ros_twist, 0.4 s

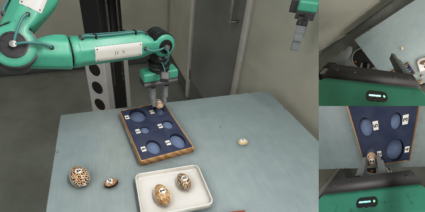R 306 -249 906, -1 0 -100, -64 -77 0, 26. L 651 -14 1108, 0 0 -100, 0 -100 0, 110. Camera 682 -893 1412, -41 71 -58, 87 50 0

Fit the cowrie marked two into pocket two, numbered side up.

right_twist: {linear: {x: 0.000, y: 0.001, z: -0.010}, angular: {x: -0.01, y: 0.00, z: -0.02}}
right_gripper: {position: 0.021}
left_twist: {linear: {x: 0.000, y: 0.000, z: 0.000}, angular: {x: 0.00, y: 0.00, z: 0.00}}
left_gripper: {position: 0.110}
